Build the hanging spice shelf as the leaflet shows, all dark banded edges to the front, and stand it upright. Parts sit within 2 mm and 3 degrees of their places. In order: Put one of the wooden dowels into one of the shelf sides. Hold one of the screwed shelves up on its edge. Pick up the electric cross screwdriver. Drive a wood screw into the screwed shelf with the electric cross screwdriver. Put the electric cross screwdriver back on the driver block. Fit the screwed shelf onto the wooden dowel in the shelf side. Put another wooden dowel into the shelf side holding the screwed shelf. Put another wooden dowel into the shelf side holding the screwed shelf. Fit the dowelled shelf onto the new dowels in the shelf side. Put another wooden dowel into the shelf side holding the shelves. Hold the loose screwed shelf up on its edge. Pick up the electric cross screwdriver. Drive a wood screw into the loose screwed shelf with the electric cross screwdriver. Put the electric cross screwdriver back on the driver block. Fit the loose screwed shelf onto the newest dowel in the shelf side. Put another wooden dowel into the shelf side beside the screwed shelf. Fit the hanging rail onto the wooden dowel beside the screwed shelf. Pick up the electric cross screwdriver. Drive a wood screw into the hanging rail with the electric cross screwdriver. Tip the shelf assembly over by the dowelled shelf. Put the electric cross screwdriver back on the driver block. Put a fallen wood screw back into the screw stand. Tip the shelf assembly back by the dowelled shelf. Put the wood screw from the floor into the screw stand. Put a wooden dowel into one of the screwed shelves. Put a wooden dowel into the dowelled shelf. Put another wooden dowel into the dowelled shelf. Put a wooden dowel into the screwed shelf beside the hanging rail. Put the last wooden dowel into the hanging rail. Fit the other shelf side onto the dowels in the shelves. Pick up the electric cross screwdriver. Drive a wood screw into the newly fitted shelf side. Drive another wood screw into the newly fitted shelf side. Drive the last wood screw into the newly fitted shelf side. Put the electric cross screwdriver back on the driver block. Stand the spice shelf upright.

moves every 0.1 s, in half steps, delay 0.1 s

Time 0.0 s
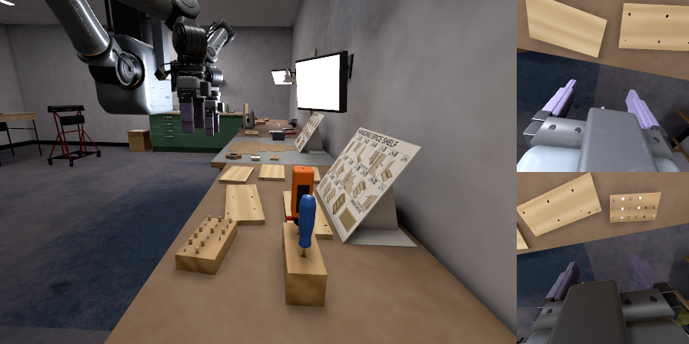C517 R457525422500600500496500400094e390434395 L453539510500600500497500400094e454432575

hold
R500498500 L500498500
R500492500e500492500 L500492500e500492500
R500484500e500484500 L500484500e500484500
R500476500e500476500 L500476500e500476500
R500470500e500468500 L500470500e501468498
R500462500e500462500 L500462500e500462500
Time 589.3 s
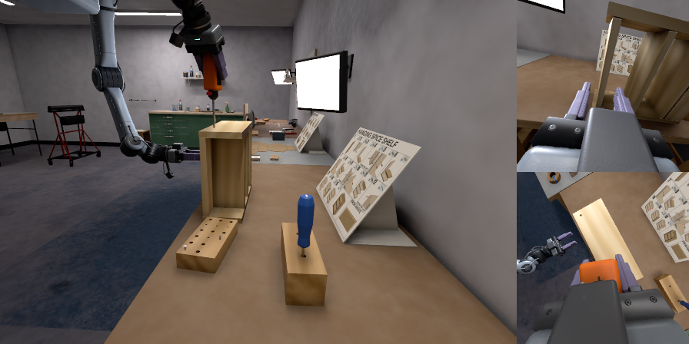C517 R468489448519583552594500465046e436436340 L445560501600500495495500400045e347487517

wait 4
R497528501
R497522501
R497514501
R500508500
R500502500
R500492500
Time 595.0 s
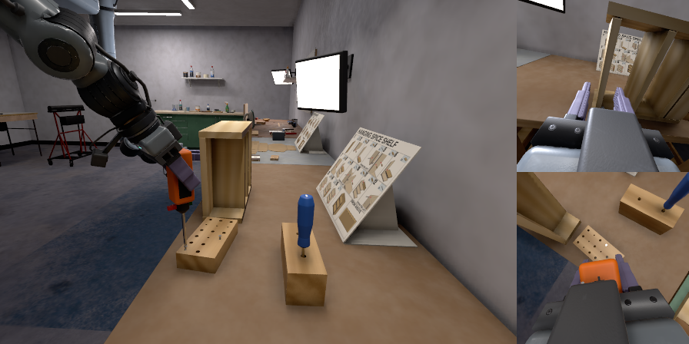C517 R465546376543583536564500423046e396438309 L444560501600501495495500400045e347487517

R499500502
R499490502
R502478501
R504468500
R503458499
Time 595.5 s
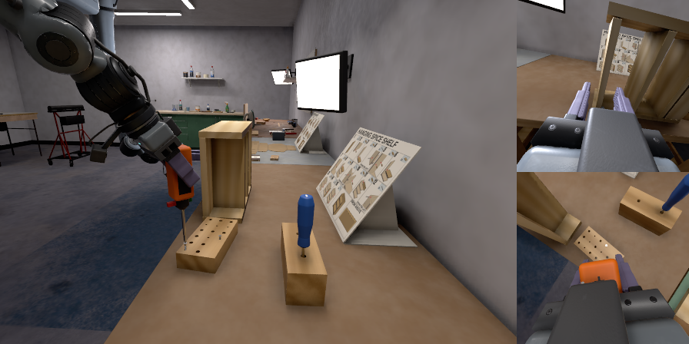C517 R465542376543583536564500423046e396435308 L444560501600501495495500400045e347487517

R500452500
R500450500
R500452500
R500470500
hold
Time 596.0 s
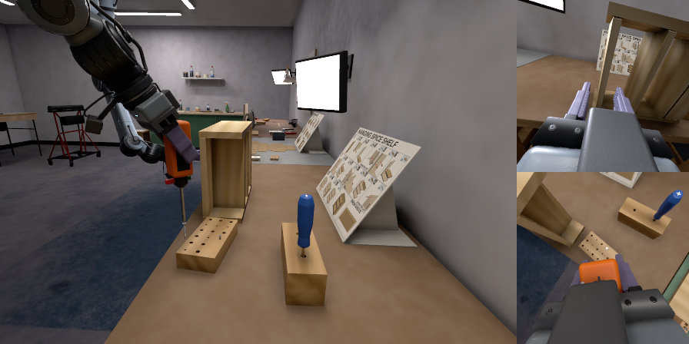C517 R464531376543583536564500423046e394429304 L444560501600501495495500400045e347487517

hold
hold
R502458514500494500500
R501416531500490500500
R503400537498490499500
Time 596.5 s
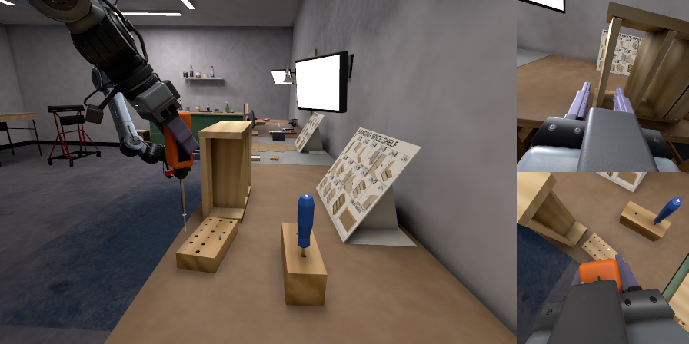C517 R465522379542583537567500426046e393425303 L444560501600501495495500400045e347487517

R501402540500490500500
R501402540500488500500
R502402538500488500500
R502402538500490500500
R501404540500490500500e522482504
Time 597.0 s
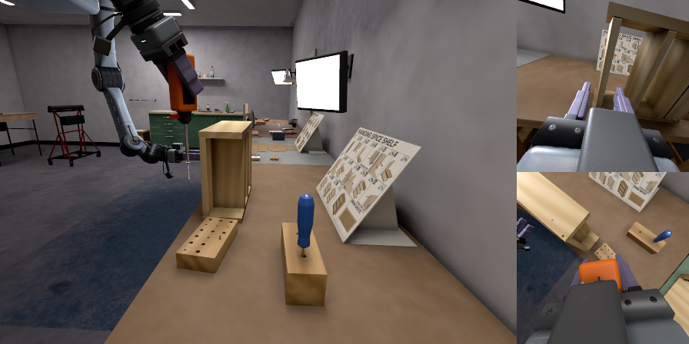C517 R465496390538583541574499433046e395419303 L444560501600501495495500400045e347487517

R501404545502488501500e532482508
R503408550502488501500
R502418561500490500500
R503428574500490500500
R505444588500488500500
